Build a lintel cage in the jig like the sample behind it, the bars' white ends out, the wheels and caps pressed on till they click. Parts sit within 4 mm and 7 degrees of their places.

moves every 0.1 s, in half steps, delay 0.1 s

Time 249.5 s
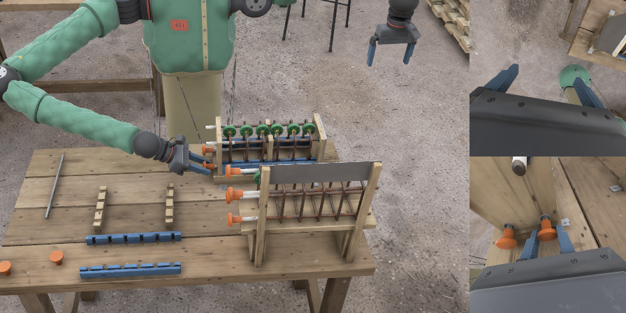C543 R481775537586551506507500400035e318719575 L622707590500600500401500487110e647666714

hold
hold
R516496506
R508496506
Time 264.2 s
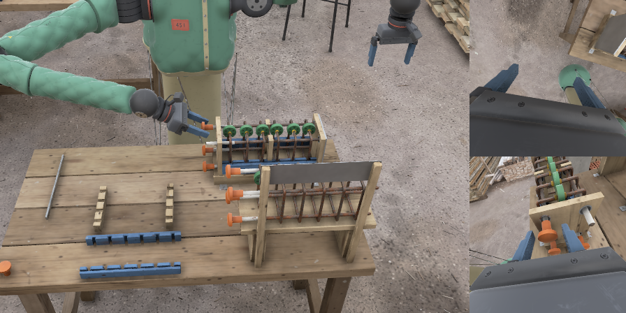C543 R480750557586550507508500400055e310703579 L623707590500600500401500487110e647666714

R492496502
R480492500
R462492493500500502505
R444492479498500506500
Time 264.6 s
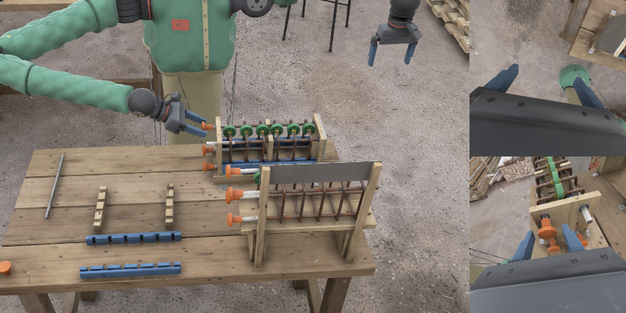C543 R477749557586550507508500400055e308704581 L623707590500600500401500487110e647666714

R429494463498500514500
R421500447498500520500e476482522
R417506438498500524500
R417508432499500528500
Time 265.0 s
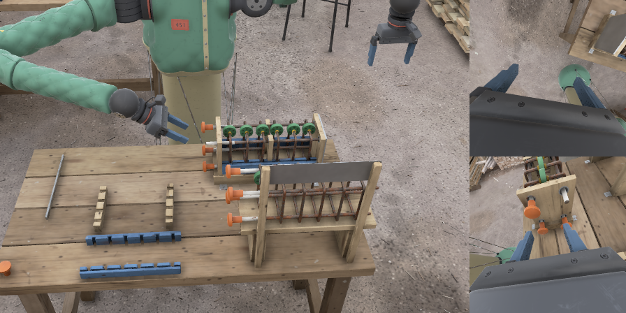C543 R461749547580560506508500400060e301702588 L623707590500600500401500487110e647666714

R419510429499500530500
R415510426497500532500e506472496
R417510427497500530500e510472492
R415506426497500530500e512472490
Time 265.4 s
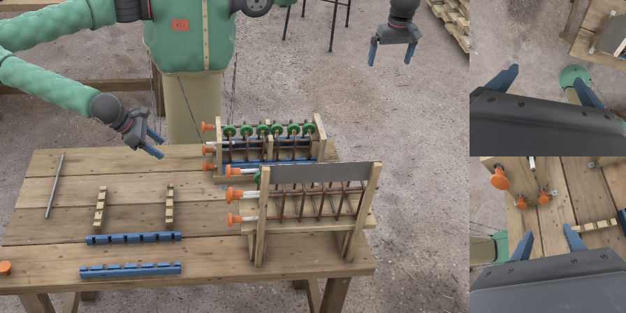C543 R443752531565576506508500400060e298697590 L623708590500600500401500487110e647666714

R415508428497500532500
R415510426497500532500
R415510426497500532500
R415508426497500532500
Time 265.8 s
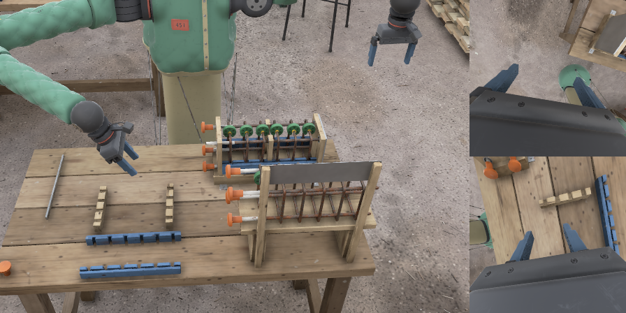C543 R425754514545589504508501400060e299692589 L623707590500600500401500487110e647666714

R417506428497500530500e528478475
R415508426497500530500e530478473
R415506426497500532500e533478471
R415508426497500532500
